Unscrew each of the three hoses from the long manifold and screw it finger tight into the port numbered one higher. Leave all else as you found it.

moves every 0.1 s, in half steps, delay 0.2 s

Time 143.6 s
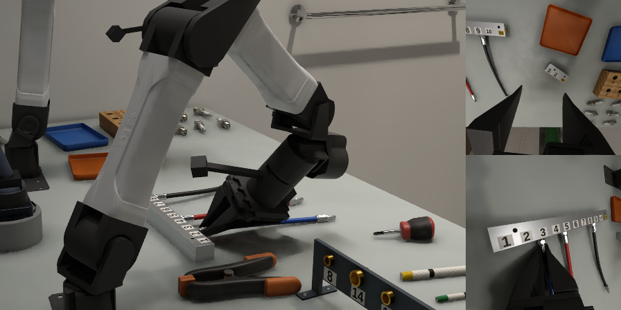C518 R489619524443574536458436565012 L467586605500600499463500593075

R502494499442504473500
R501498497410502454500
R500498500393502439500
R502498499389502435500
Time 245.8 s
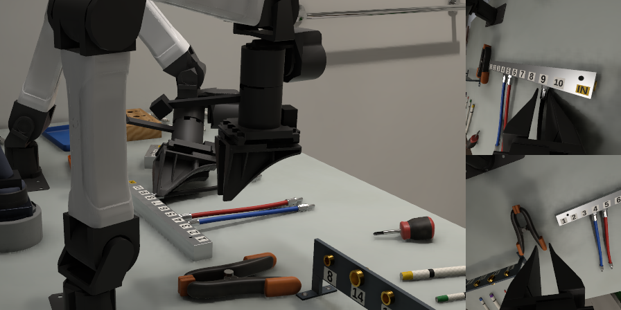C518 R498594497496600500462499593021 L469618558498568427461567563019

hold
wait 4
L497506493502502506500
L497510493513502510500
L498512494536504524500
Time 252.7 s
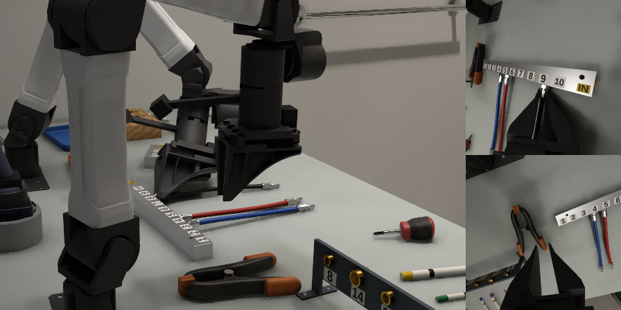C518 R498594497496600500463499593021 L470618558495571429459563566010

L496512506585500546500
L496512506614500562500
L495508509616500563500
L497506508593500549500
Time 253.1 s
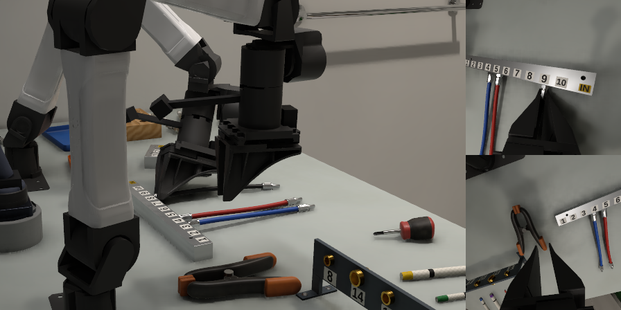C518 R498594497496600500463499593021 L469618558482585451451535580010

L498502505561500530510
L500492500524502511509
L504484498494502496500
L504490494454500474500
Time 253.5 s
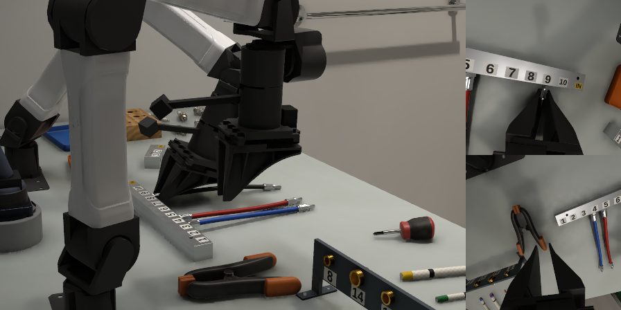C518 R498594497496600500463499593021 L468619559458591495449481584020

L504492494417500453500
L502490499393498437500
L504490498389498435500
L503490497412498447500
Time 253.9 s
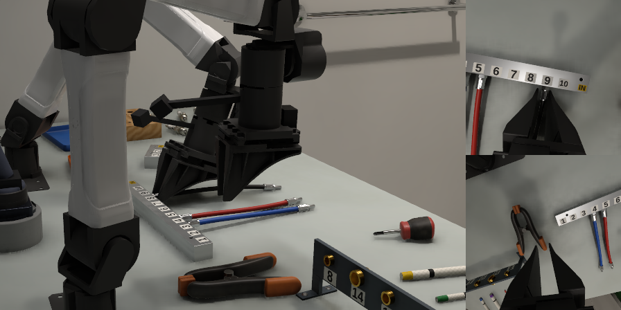C518 R498594497496600500463499593021 L469618558472590468449514585019

L498494496444500465487
L500500500478500485500
L499508503508500503500
L499512503545500524500
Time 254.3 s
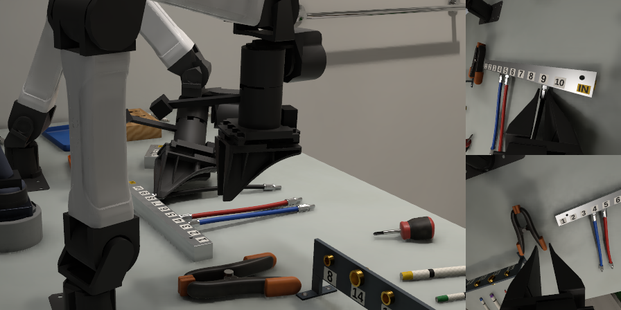C518 R498594497496600500463499593021 L469618558495571430459563566011

L498512505585500546500
L499510507611502561500
L497506508614500562500
L499504507590500548500
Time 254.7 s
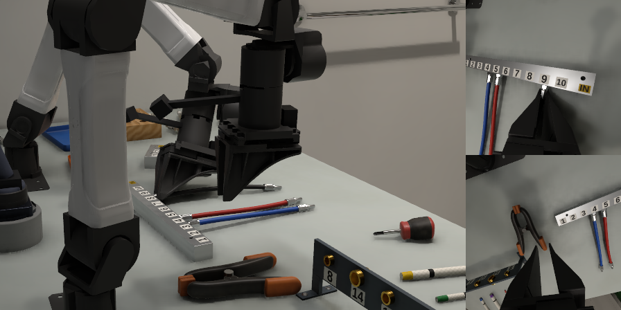C518 R498594497496600500463499593021 L469618558482586452451534580010

L500500504558500529510
L502492499524502509509
L503484497493502494500
L505488496454500474500
